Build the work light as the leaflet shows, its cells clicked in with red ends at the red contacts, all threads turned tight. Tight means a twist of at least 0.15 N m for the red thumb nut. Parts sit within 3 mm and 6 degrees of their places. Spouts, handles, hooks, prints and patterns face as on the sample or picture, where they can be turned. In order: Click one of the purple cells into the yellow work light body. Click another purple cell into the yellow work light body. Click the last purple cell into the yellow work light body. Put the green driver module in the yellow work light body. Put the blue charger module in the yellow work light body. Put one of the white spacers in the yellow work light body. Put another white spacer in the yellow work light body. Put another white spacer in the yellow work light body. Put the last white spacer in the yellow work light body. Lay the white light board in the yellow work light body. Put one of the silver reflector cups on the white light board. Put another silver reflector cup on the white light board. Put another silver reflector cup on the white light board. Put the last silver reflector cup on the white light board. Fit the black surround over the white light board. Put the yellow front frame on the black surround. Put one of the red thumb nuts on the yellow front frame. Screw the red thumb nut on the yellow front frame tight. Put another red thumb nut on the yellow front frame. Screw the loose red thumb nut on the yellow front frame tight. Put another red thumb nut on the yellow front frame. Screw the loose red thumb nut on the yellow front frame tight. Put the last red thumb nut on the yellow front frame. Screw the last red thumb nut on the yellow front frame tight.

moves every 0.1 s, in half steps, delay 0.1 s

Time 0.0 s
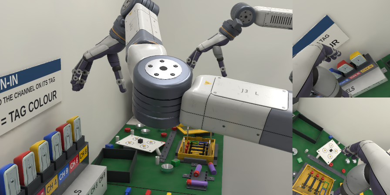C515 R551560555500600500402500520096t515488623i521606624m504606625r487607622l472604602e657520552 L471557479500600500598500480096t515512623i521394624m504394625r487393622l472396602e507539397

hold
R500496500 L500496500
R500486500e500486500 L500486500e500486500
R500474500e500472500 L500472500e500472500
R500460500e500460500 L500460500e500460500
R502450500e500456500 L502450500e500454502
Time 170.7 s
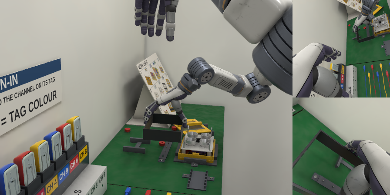C515 R519605551497600500401497517096t514478618i521615618m504614621r488615617l472607601e608581597 L509519447500600500523500403096t515512623i521394624m504394625r487393622l472396602e552518370

R606502554
R603508552500504498500
R585528543t499512504m501493502r500495502
R563550533
R534556518
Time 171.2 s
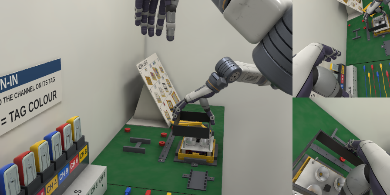C515 R544607564497600500402497520096t514478618i521615618m504614621r487615617l472607601e634569612 L509519447500600500523500403096t515512623i521394624m504394625r487393622l472396602e551518370

R512548508
R500528500
hold
hold
hold
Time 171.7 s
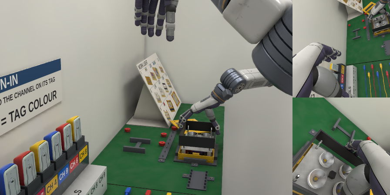C515 R549617566498600500402498520096t515478618i521615618m504614621r487614618l472607601e640567613 L509519447500600500523500403096t515512623i521394624m504394625r487393622l472396602e551518370

R500510500
R500522500500498502500
R500528500
R500524500t498511503i500487504m500493501r500495502
R500522500
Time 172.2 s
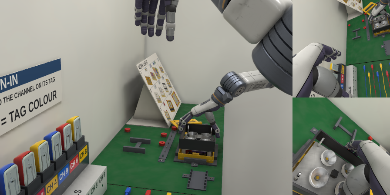C515 R549620566497600500402497520096t515478618i521615618m504614621r487614618l472607601e641568612 L509519447500600500523500403096t515512623i521394624m504394625r487393622l472396602e551518370

R500520500
R500512500
hold
hold
hold
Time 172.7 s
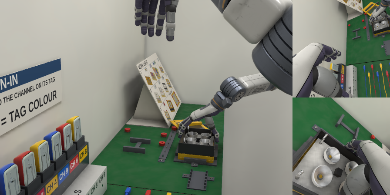C515 R549624566497600500402497520096t515479618i521615618m504614621r487615618l472607601e642569611 L509519447500600500523500403096t515512623i521394624m504394625r487393622l472396602e551518370

Rt498505502i500493503m500496501r500497501
Rt500499500i500500501m500499500r500499500
Rt500498499i500502498m500502498r500502499l500502498
Rt500497498i500503497m500504497r500504497l500504497
Rt499495496i500505495m500507494r500504496l500510492
R500500500t498495496i500506495m500506495r500507495
Rt499497498i500503499m500503498r500505497
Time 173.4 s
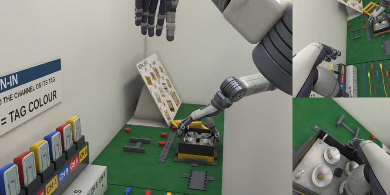C515 R549624566497600500402497520096t515474616i521620615m504619617r487618615l472610598e642569611 L509519447500600500523500403096t515512623i521394624m504394625r487393622l472396602e551518370

Rt500499499i500500501l500504496
hold
hold
R500486500r500499500
R500470500t500501501e492488512
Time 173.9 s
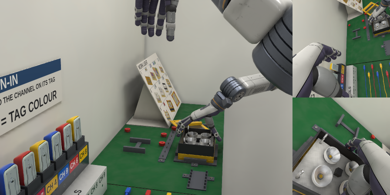C515 R549624566497600500402497520096t515471613i521622614m504622615r487623612l472617592e642569611 L509519447500600500523500403096t515512623i521394624m504394625r487393622l472396602e551518370

R500452500e489484518
R500446500e489482518
R500452500e490488512
R500466500e492490510
R500484500
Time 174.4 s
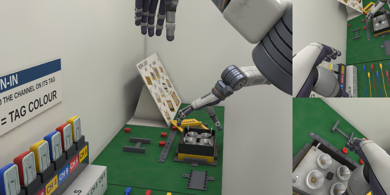C515 R549613566497600500402497520096t515472614i521622614m504622615r487622612l472617592e640566614 L509519447500600500523500403096t515512623i521394624m504394625r487393622l472396602e551518370

hold
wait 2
Rt500501501i500497502m500499501r500499500
Rt502506504i501493506m500495503r500482504l500494505
Rt502511507i502488508m501490507r501437495l503460514
Rt499513508i502487508m502487509r502425469l506430496
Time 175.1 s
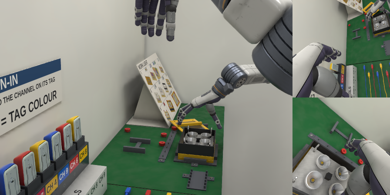C515 R549612566497600500402497520096t516475616i522618618m504619617r487609615l472612597e639565615 L509519447500600500523500403096t515512623i521394624m504394625r487393622l472396602e551518370

Rt500510505m502489506r502445452l506433463
Rt500506502m501493503r502480462l503466456
Rt500502501r501496486l501493472
Rr500500498l501500493
Ri500499500r500500498l501500498
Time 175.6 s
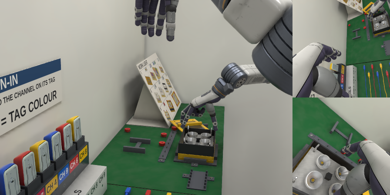C515 R549612566497600500402497520096t515487623i524606624m506606625r490540570l478539562e639565615 L509519447500600500523500403096t515512623i521394624m504394625r487393622l472396602e551518370

Rl501500498
R499498508t500512501i500490501m500489500r500500497
R499494527500496500500i500484501m500487500
R499492549500480500500t500514501i500486501m500488500
R499496569500454498500i500488500m500488500
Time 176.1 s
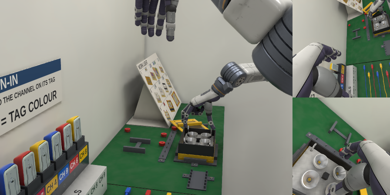C515 R549611569497600500402497517082t515497624i523593625m506595625r490540567l479539560e640563616 L509519447500600500523500403096t515512623i521394624m504394625r487393622l472396602e551518370

R500500577500436498500t500506500i500488500m500488500
R499500571500434498500t500501498i500489500m500488500
R499498561500436500500t500502498i500488500m500488500
R497498551500446500500t500510500i500488500m500488500
R499498547500452500500t500512500i500489500m500488500
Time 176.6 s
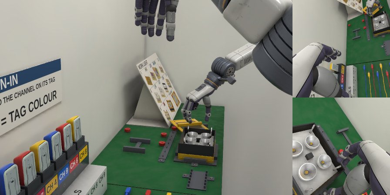C515 R549611586499600499406498466055t515506624i523574626m506576625r490540567l479539560e638532631 L509519447500600500523500403096t515512623i521394624m504394625r487393622l472396602e551518370

R499500541500456500500t500512500i500494500m500495500
R498500543500454500500t500511500i500496500m500495500
R498502545500450500500t500511500m500497500
R498500545500446500500t500501500i500498500m500498500
R499500551500436498500t500501500i501500500m500499500
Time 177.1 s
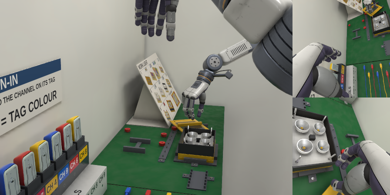C515 R548611597499600499427499432027t515524625i523565626m506566625r490540567l479539560e636527632 L509519447500600500523500403096t515512623i521394624m504394625r487393622l472396602e551518370

R499500559500428498500t500504499i500499499m500498499
R498500565500422500500t501513497i499495498m500495498r500500497l500500498
R498500567500422500500t500502500i499500500m500501500r500500499l500500499e441556487
R498502567502422500500t500505499i500498500m500498500r500500499
R498502567502422500500t499496501i501503501m500502501r500500501l500500501
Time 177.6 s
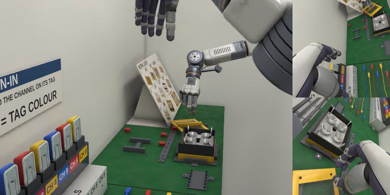C515 R548611613500600498480498402019t515530623i523563625m506564624r490540565l479539559e628540630 L509519447500600500523500403096t515512623i521394624m504394625r487393622l472396602e551518370

R498514567504428499500t500506499i500498499m500497499r500500499l500501500e422530484
R498530564504440499500t500498501i500503501m500502501r500500501l500500501e426522483
R499540547504460499500
R500542522504480497500
R503532506
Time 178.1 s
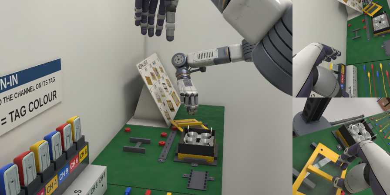C515 R547616627499600499529499404021t515529624i523565626m506565625r490540566l478539560e610547626 L508519447500600500523500403096t515512623i521394624m504394625r487393622l472396602e551518370

R502516500502500500500
hold
hold
R500514502
R502526502
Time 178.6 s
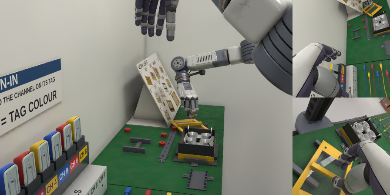C515 R547619627500600500530500404022t515529624i523565626m506565625r490540566l478539560e609549625 L509519447500600500523500403096t515512623i521394624m504394625r487393622l472396602e551518370

R502534500
R502534500
R500532498
R500526500
R500514500
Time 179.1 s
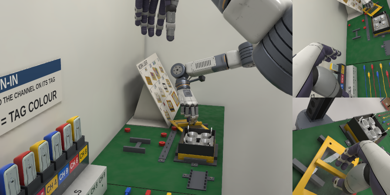C515 R548627627500600500529500404022t515529624i523565626m506565625r490540566l478539560e607552623 L509519447500600500523500403096t515512623i521394624m504394625r487393622l472396602e551518370

hold
R500500500
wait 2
Rt500505500i500494500m500495500
hold
Rt500505500i500493500m500494500
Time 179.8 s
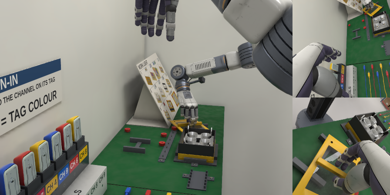C515 R548629627500600500529500404017t515531624i524562626m506563626r490540566l478539560e606553622 L509519447500600500523500403096t515512623i521394624m504394625r487393622l472396602e551518370

Rt500504500i500493499m500494500
Rt500504500i500493499m500494500
Rt500499500i500498500m500497500
Rt500505498i499497499m500498498r500500499l501500499
Rt501510497i499495498m500497498r500500497l501500497
Rm500497498
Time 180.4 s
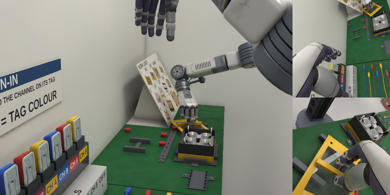C515 R548629627500600500529500404009t515533625i524557626m506557626r490540566l479539560e606553622 L509519447500600500523500403096t515512623i521394624m504394625r487393622l472396602e551518370

Rt501510497i499495498m500496498r500500497l501500497
Rr500500497l501501497
Rr500500497
Rr500500497l500500498
R500496500r500501497l500500498
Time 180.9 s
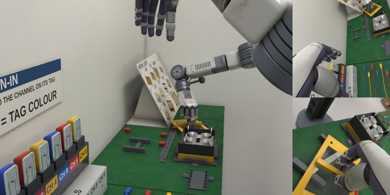C515 R548629627500600500529500404008t516534624i524556626m507557625r490540561l479540555e606553622 L509519447500600500523500403096t515512623i521394624m504394625r487393622l472396602e551518370

R500478500
R500452500
R500420498r500501498l500501498
R500402490500502500500
R500414457500512500500
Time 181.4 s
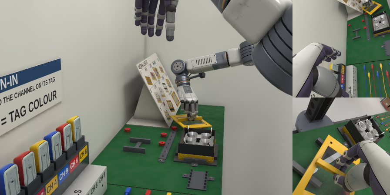C515 R548620627500600500530500404008t516534624i524557626m507557625r490541558l479540553e609550624 L509519447500600500523500403096t515512623i521394624m504394625r487393622l472396602e551518370

R502444420500522500500r499501499l500501499e548468520
R503474394500530500500
R503494384498532500500
R502504378498532500500
R500506380498532500500
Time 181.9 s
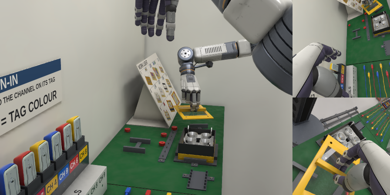C515 R548608608500600501512501401008t515534624i524556626m507557625r490542556l478542551e620543629 L509519447500600500523500403096t515512623i521394624m504394625r487393622l472396602e551518370

R500506380498532500500
R500506380498532500500
R499506384498526502500
R501504394498520502500
R501504418498514500500e488518492
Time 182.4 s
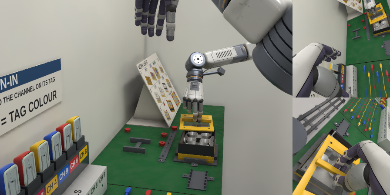C515 R548609578500600501486501401008t515534624i524556626m507557625r490542556l478542551e623545628 L509519447500600500523500403096t515512623i521394624m504394625r487393622l472396602e551518370

R500502443
R499500472
hold
hold
hold
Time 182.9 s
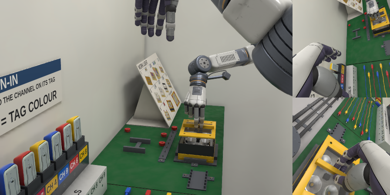C515 R548610565500600500480500402008t515534624i524557626m507557625r490542556l478542551e621549626 L509519447500600500523500403096t515512623i521394624m504394625r487393622l472396602e551518370

R502512502
R502522500498502500500
R502526500
R500522500
R500522500
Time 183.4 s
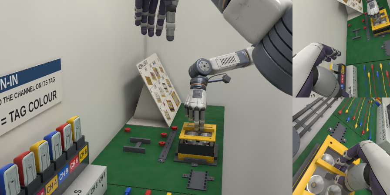C515 R549613565500600499479499402008t516534624i524557626m507557625r490542556l478542551e622550626 L509519447500600500523500403096t515512623i521394624m504394625r487393622l472396602e551518370

R500520500
hold
hold
R500500500
hold
hold
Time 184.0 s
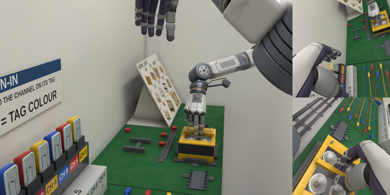C515 R548617565500600499479499402009t516533624i524557626m507557625r490542556l478542551e622552625 L509519447500600500523500403096t515512623i521394624m504394625r487393622l472396602e551518370

R500502500t501505499i500497499m500498499
Rt500501500i500499500m500499500
Rt500498500i500502500m500502500
Rt500496500i500504500m500504500
Rt500495500i500508500m500507500r500499502l500499501
Rt500494500r501497503l501497503
Rr500499506l501498505
Rt499496500i499502500m499501500r500500504
Ri499501499r500499503l500500502
